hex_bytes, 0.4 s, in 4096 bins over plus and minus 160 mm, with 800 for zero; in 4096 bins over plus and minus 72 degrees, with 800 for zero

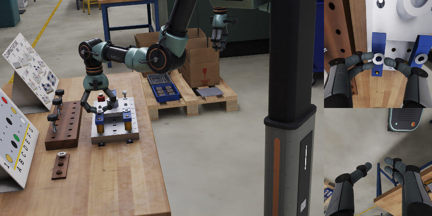R 226 529 2019, 0 100 -1, -54 0 -84, 28, tips 0 -23 145, 12 22 146, -12 22 146. L -271 631 1587, -1 100 0, 99 1 11, 19, tips 0 21 130, 12 -16 131, -12 -15 131. Base. Camera 692, -2 37 93, 100 6 0

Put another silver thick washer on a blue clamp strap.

800800800800800800C658008008008008008008008008007F87F8820800800800F7F800800800800800800800800800800800800
